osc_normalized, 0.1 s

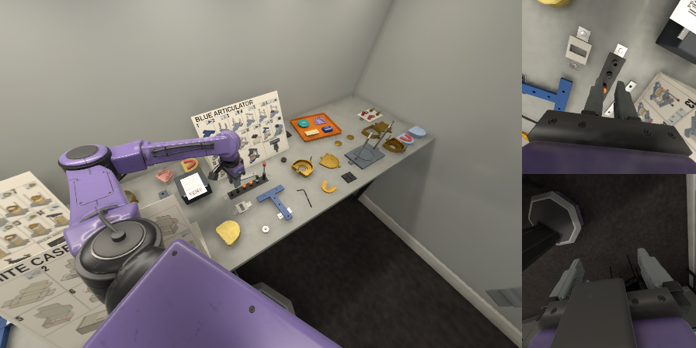R 401 -400 254, 0 0 -100, 71 -71 0, 94. L 426 335 89, -1 0 -100, 27 96 0, 22. Base. Head 29 52. Camera 116 37 674, 54 30 -79, 49 -87 0

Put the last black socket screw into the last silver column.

[0.000, 0.000, 0.000, 0.000, 0.000, 0.000, -1.00, 0.000, 0.000, 0.000, 0.000, 0.000, 0.000, 0.54, 0.000, 0.000, 0.000, 0.000, 0.000]
